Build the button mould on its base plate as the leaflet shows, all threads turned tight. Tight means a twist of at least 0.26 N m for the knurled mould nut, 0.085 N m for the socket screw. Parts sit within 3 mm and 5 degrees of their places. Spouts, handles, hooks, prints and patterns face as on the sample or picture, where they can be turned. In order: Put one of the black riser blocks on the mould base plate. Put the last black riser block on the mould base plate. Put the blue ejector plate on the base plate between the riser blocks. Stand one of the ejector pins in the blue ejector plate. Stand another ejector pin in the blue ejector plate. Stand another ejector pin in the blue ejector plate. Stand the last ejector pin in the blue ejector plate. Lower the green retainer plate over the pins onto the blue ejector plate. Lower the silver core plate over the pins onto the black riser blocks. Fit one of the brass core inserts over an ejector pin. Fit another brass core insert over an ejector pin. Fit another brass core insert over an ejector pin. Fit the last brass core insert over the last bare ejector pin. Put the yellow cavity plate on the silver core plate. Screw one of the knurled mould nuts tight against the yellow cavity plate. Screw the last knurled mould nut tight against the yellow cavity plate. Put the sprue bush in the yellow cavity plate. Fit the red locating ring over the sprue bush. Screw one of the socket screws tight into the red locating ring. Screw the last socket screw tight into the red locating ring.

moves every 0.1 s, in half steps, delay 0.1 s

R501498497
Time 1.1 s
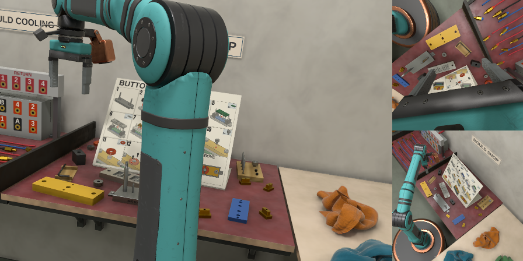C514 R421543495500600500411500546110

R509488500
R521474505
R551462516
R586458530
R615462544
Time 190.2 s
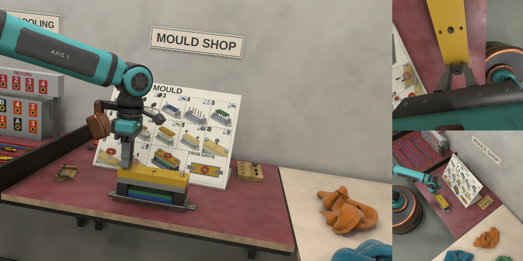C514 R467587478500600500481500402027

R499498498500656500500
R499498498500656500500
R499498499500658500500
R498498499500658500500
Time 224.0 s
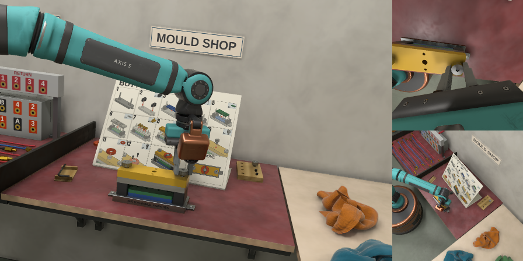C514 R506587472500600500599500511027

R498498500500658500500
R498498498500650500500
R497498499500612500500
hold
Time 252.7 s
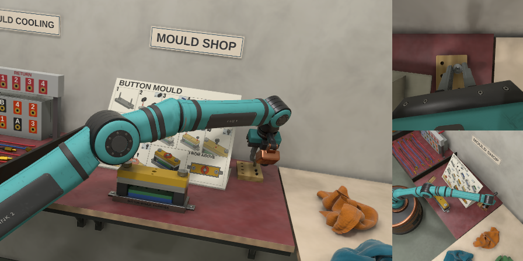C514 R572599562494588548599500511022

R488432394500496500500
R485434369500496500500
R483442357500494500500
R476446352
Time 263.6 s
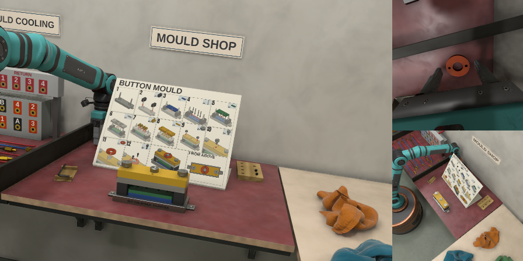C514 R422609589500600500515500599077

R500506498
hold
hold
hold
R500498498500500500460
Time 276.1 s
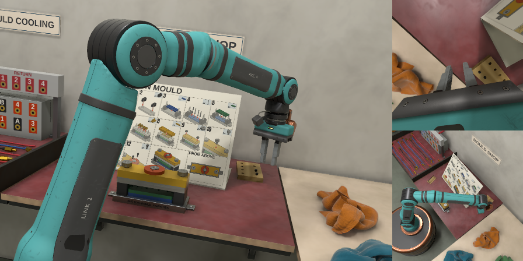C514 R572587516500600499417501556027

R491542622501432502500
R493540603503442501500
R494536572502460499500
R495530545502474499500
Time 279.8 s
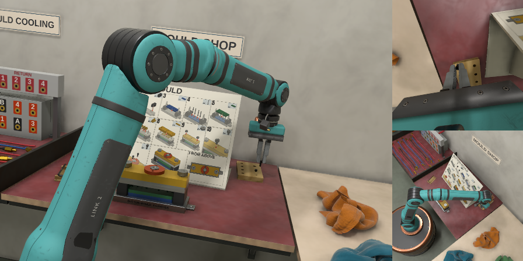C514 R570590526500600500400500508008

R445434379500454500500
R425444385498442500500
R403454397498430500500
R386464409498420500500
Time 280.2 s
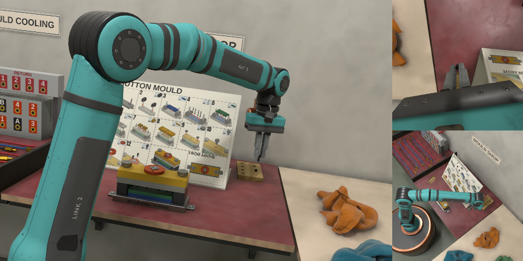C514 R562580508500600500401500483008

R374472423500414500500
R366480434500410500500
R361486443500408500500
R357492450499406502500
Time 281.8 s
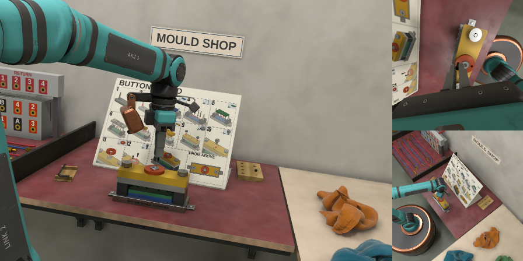C514 R488579480500600500533500405008

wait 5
R501498498
hold
hold
R501504498
R501508496
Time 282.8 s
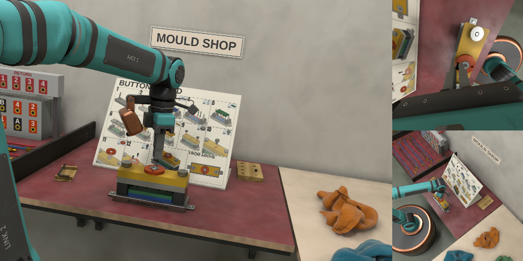C514 R487580480500600500534500406008

R499512496
R499514497
R499514497
R500514500
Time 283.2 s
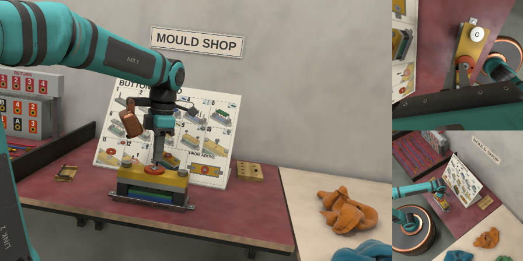C514 R487583480500600500534500406008

R500512500
R499512497
R499508497
hold
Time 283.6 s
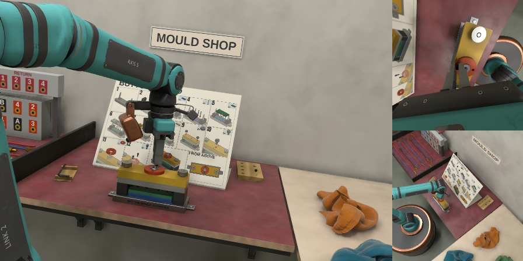C514 R488585480500600500534500406009

hold
R499500497500546500500
R499500497500590500500
R499500497500630500500
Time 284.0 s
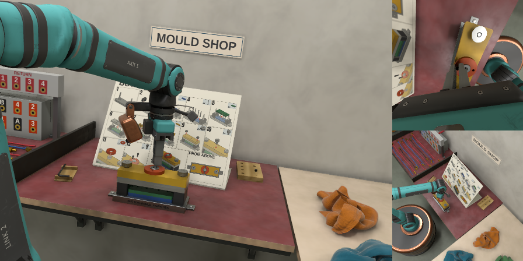C514 R488585480500600500531500405008

R498500498500646500500
R500500498500652500500
R500500498500654500500
R499500498500654500500
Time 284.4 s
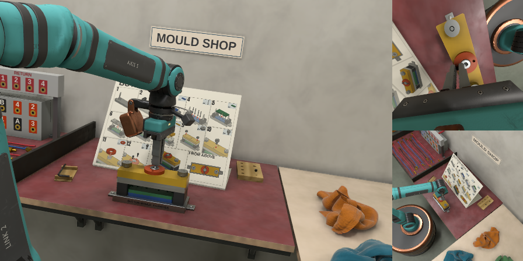C514 R488585480500600500452500412008

R499500498500654500500
R499500499500654500500
R498500499500654500500
R501500498501654498500
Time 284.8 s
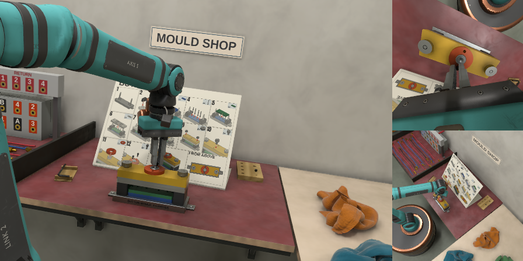C514 R487585480500600500406500465008

R500500498500654498500
R500500498500654498500
R499500498500654500500
R499500498500654500500
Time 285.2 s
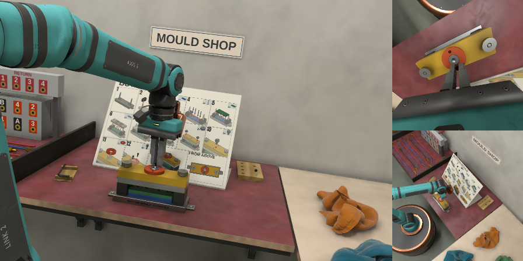C514 R487585480500600500410500544008

R502500499500654500500
R501500498500654500500
R501500498500654500500
R501500498500654500500
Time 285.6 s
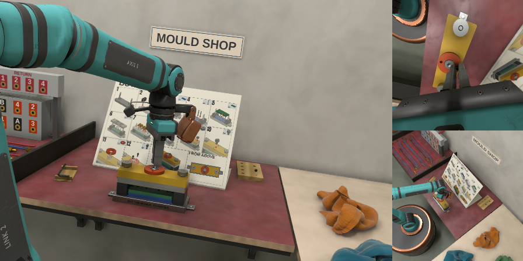C514 R487585480500600500471500596008

R500500498500654498500
R500500498500654498500
R501500497499654498500
R501500497500654500500
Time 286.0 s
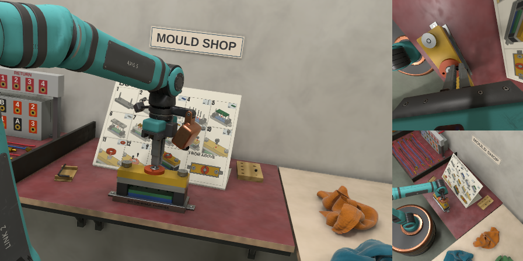C514 R487585480500600500549500587008

R500500497500654500500
R500500497500654500500
R499500497500646500500
R500500498500608500500
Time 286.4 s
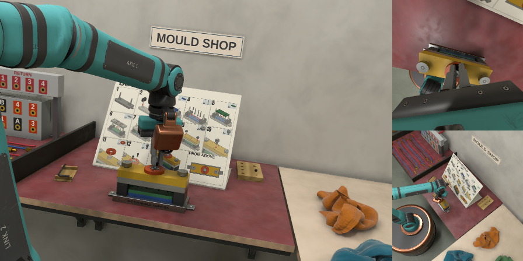C514 R487585480500600500599500514008

R500500498500564500500
hold
hold
hold
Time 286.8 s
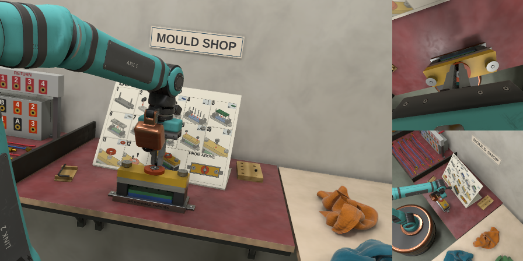C514 R488585480500600500597500477008

hold
R500500498500500500510
R500500498500500500509
hold
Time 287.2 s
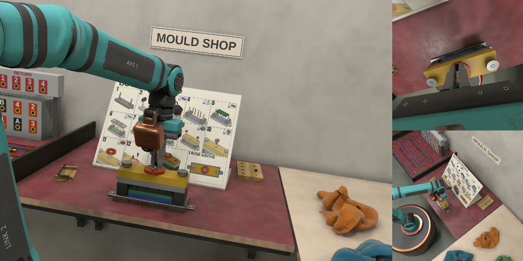C514 R488585480500600500597500476017

hold
R500498498500492500500
R500498498500452500500
R500498498500408500500
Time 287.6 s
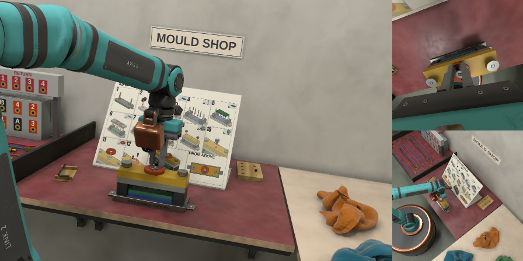C514 R488586480500600500597500477017

R500498498500370500500
R500498498500352500500
R498498498500344500500
R499496497500342500500
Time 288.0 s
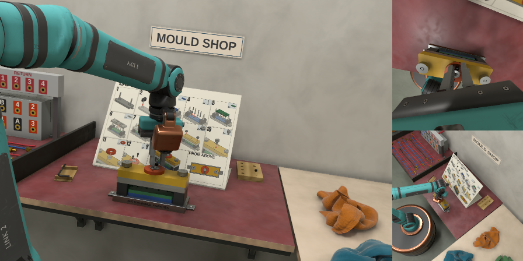C514 R488586480500600500591500540017

R498496499500342500500
R499498499500342500500
R499498498500342500500
R499498498500342500500
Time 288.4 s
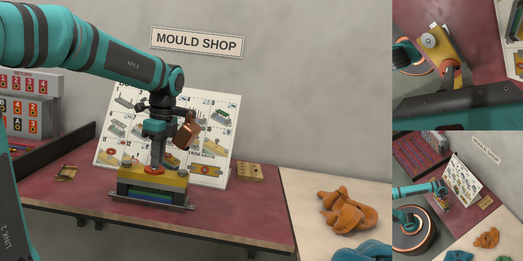C514 R488585480500600500521500598017

R500498498500342500500
R500498498502342500500
R500498498502342500500
R499498497502342501500
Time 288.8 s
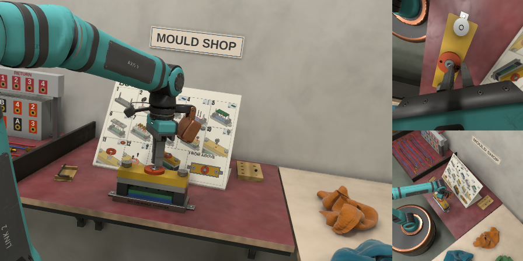C514 R488585480500600500451500587017

R500498497500342500500
R499498499500342500500
R499498498500342500500
R499498498500342500500
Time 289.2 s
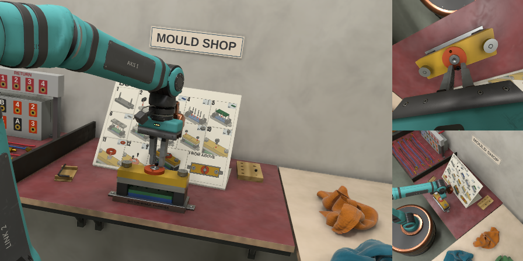C514 R488585480500600500402500522017

R500498498500342500500
R500498498500344500500
R500498500500344500500
R498498499500342500500
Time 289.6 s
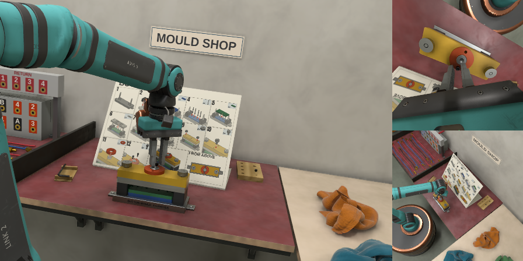C514 R488585480500600500418500442017

R498498499500342500500
R499498498500342500500
R499498498498342501500
R500498498498342500500
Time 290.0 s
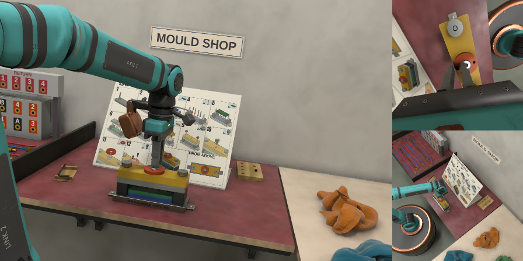C514 R488585480501600500488500401017

R500498498498342500500
R500498498500350500500
R501498498500388500500
R498498499
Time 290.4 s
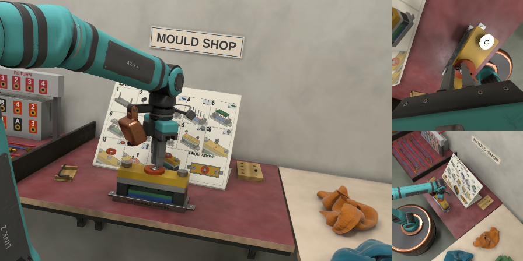C514 R488585480500600500564500423017

R499498499500472500500
hold
hold
hold
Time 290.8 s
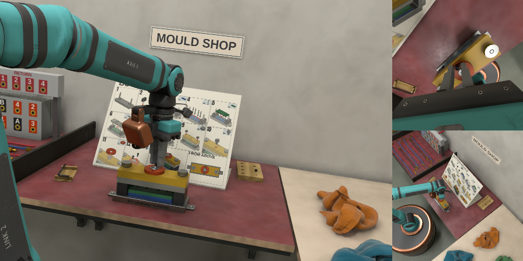C514 R488585480500600500578500437017

R499498498500500500483
hold
hold
hold
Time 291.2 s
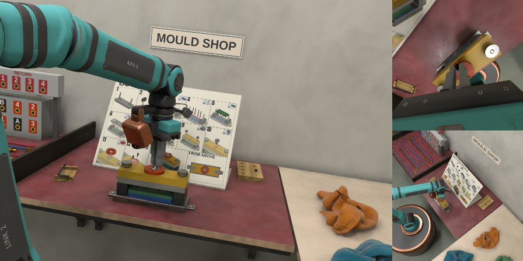C514 R487585480500600500578500437009

R500498497500508500500
R500498497500546500500
R500498497500592500500
R500498497500628500500
R500498497500648500500
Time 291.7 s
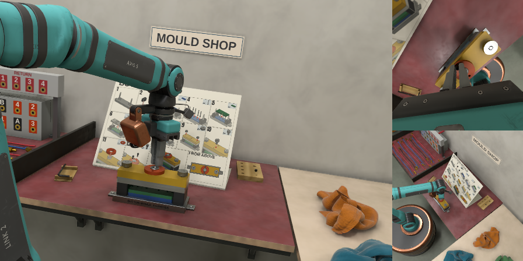C514 R487585480500600500566500425009

R501498498500656500500
R501498498500658500500
R500498498500658500500
R500498498500658500500
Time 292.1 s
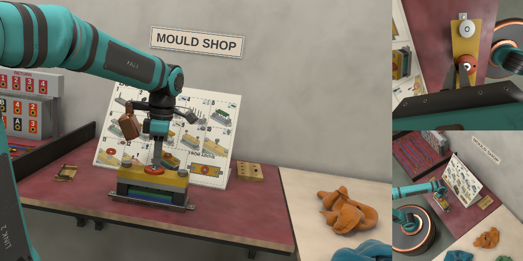C514 R487585480500600500493500400009

R499498498500660500500
R501498497500660500500
R500498497500658500500
R501498498500658500500
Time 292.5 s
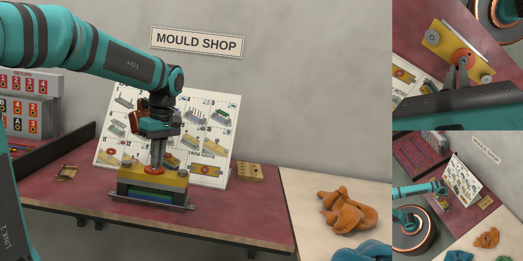C514 R487585480500600500415500447009

R501498498500658500500
R500498498500658500500
R500498498500658500500
R500498498500658498500
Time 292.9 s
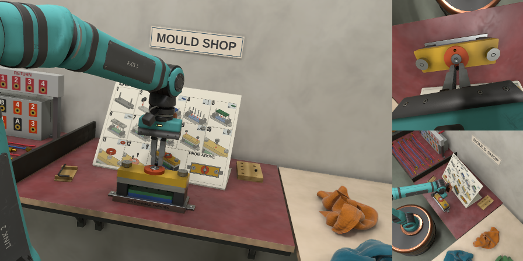C514 R487585480500600500401500517009

R501496497499658498500
R501496497500658500500
R501496499500658500500
R501496498500658500500
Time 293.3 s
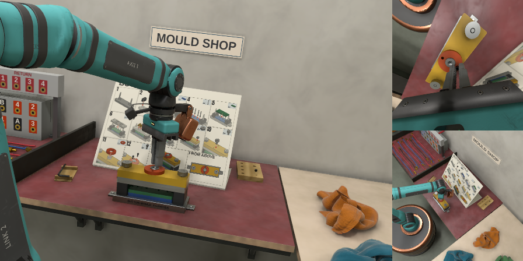C514 R487585480500600500447500585009

R501496498500658500500
R500496498500656500500
R500496498500656500500
R501496498500658500500
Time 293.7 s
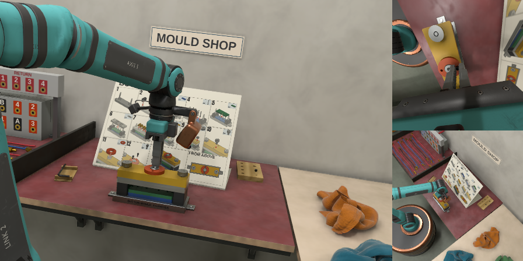C514 R487586480500600500527500596009

R501496497499658498500
R500496497499658498500
R501496498500658500500
R501496498500650500500
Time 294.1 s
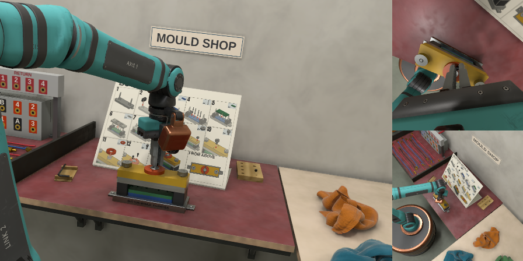C514 R487586480500600500589500545009

R501496498500612500500
hold
R500496498500528500500
hold
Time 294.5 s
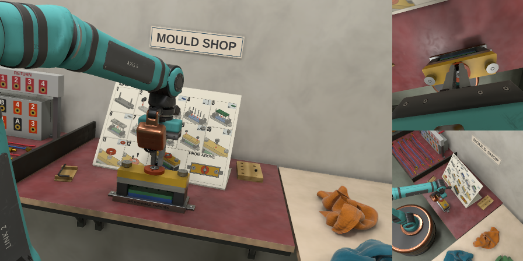C514 R487586480500600500598500481009

hold
hold
R501496498500500500510
R501496498500500500509
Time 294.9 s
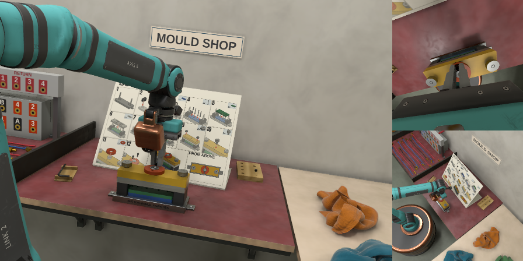C514 R487586480500600500597500477009

hold
hold
R498498499500492500500
R498498499500454500500
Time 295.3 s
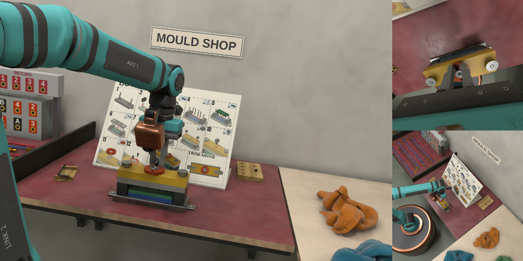C514 R488585480500600500597500477018

R498498499500408500500
R500498498500372500500
R500498498500352500500
R500498498500346500500
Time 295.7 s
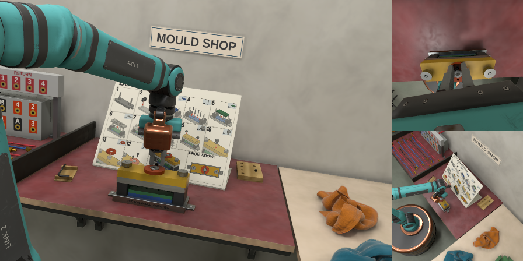C514 R488585480500600500599500512018

R498498499500344500500
R498498499500342500500
R499498499500342500500
R499498498500342500500
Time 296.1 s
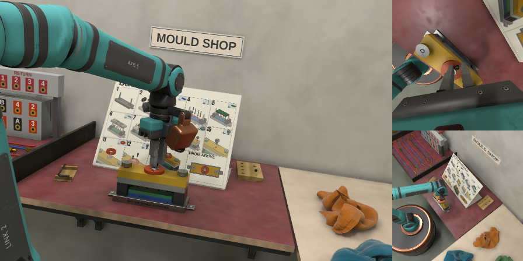C514 R488585480500600500559500581018

R499498498500342500500
R500498498502342500500
R500498498502342500500
R498498498502344500500
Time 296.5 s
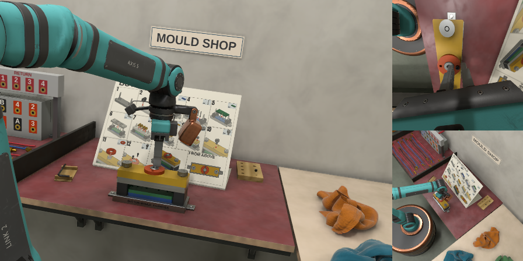C514 R488585480500600500469500595018

R499498497500344500500
R498498499500344500500
R499498499500342500500
R499498498500342500500
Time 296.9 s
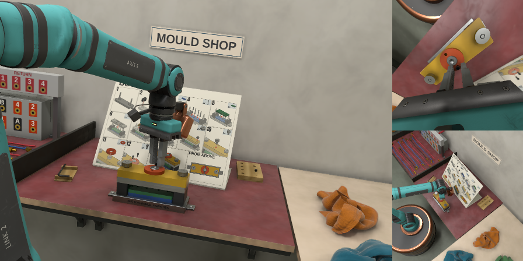C514 R488585480500600500409500542018

R499498498500342500500
R500498498500342500500
R500498498500342500500
R501498498500342500500
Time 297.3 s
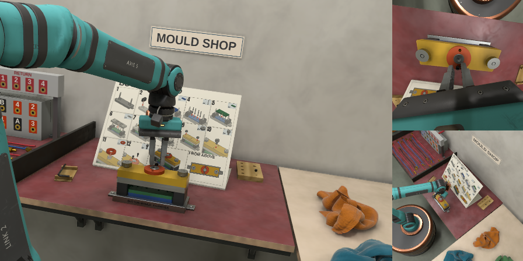C514 R488585480500600500404500471018

R500498500500342500500
R498498499499342502500
R499498498498342501500
R499498498498344501500
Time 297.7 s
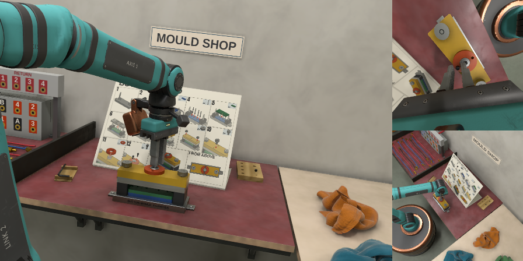C514 R488585480500600500458500409018

R500498498500344500500
R500498498500342500500
R498498498500350500500
R498498499500388500500
